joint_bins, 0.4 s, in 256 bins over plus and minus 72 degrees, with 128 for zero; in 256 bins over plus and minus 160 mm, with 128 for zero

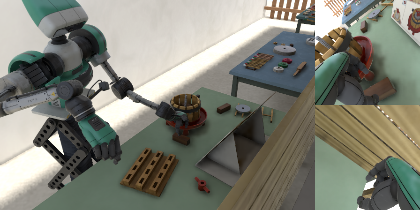R joints 121 85 -101 103 73 -76 38, 486 -459 1160, 0 0 -100, 94 -34 0, 23, tips 15 20 124, 15 73 125, 6 43 74, -10 40 66, -22 39 60. L joints 35 -1 -33 69 -29 -101 98, 554 146 844, 12 9 -99, -30 -95 -13, 32, tips 15 -14 124, 15 -79 125, 6 -43 74, -10 -40 66, -22 -39 59. Torso joints 323. Base. Camera 833 -978 1695, -30 80 -52, 94 33 -3

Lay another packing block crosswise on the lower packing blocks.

128 128 128 128 128 128 128 60 128 128 128 128 128 128 128 128 128 128 128 128 128 128 128 127 127 128 124 128 132 131 86 128 128 128 128 128 128 128 128 128 128 128 128 128 128 128 128 128 128 128
